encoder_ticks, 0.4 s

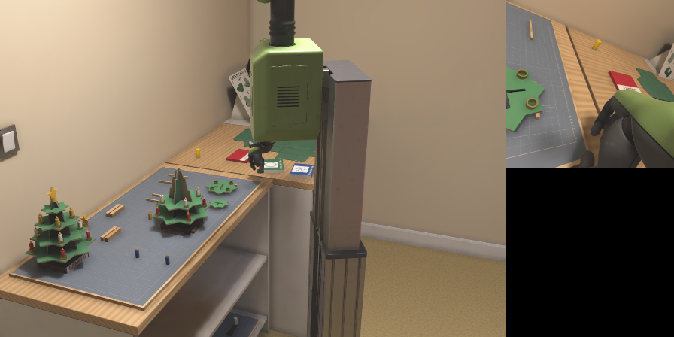R joints -58 61 65 -11 120, 63 -682 66, -4 4 -100, 37 -93 -6, 13, tips 17 27 107, 17 67 108, 6 44 74, -10 40 66. Torso joints 880. Base. Camera 228 1411 949, -7 -92 -38, -100 8 -1
1392,2747,2783,1919,3415,13,17,27,107,17,67,108,6,44,74,-10,40,66,880,0,0,2048

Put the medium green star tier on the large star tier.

1391,2745,2782,1921,3415,13,17,27,107,17,67,108,6,44,74,-10,40,66,880,0,0,2141
